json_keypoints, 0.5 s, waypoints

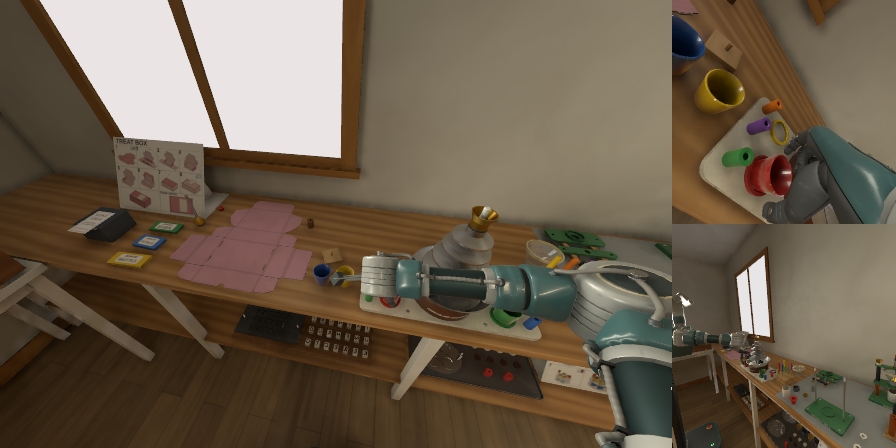R 511 -52 62, 1 -34 -94, 100 4 0, 48, tips 14 4 124, 15 90 125, 6 43 74, -10 39 65, -21 39 59. Base. Camera 136 17 607, 73 18 -66, 23 -97 0
{"arm": {"points": [509.3, -10.8, 174.9, 477.0, -53.5, 62.2, 545.1, -50.7, 62.2], "thumb": [14.5, 3.6, 124.4], "index": [14.6, 90.1, 125.5], "middle": [6.3, 43.4, 73.7], "ring": [-10.1, 39.2, 64.8], "little": [-21.1, 38.7, 58.8]}, "base": [0.0, 0.0, 0.000]}

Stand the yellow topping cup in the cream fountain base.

{"arm": {"points": [521.2, 76.0, 207.9, 496.7, 29.1, 95.0, 563.1, 42.8, 95.2], "thumb": [14.5, 3.7, 124.4], "index": [14.6, 90.3, 125.4], "middle": [6.3, 43.4, 73.8], "ring": [-10.1, 40.2, 65.3], "little": [-20.6, 38.7, 59.1]}, "base": [0.1, -0.2, 0.000]}
